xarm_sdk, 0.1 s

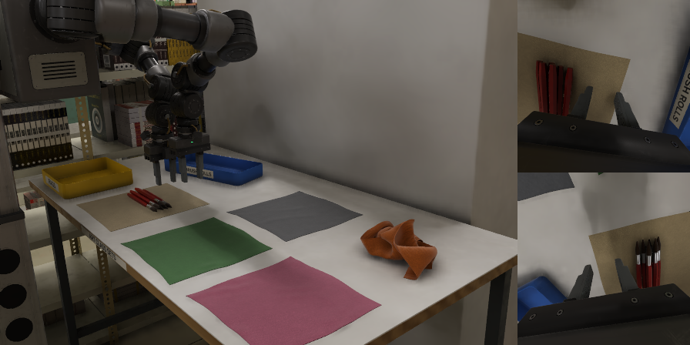R 409 -64 80, 0 0 -100, -100 0 0, 41. L 401 92 35, -1 0 -100, 100 -1 -1, 40. Base. Camera -282 -1322 514, 57 77 -29, 80 -60 -4
right.set_servo_cartesian([409.5, -63.7, 79.7, 179.9, 0.0, -90.1])
right.set_gripper_position(317)
left.set_servo_cartesian([400.6, 92.4, 35.0, -179.6, -0.2, 89.5])
left.set_gripper_position(308)
base.move(0.0, 0.0, 0.0)

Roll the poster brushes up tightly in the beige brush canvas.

right.set_servo_cartesian([404.7, -49.5, 47.5, 180.1, 0.1, -90.1])
left.set_servo_cartesian([404.7, 92.5, 31.9, -179.8, -0.2, 89.5])
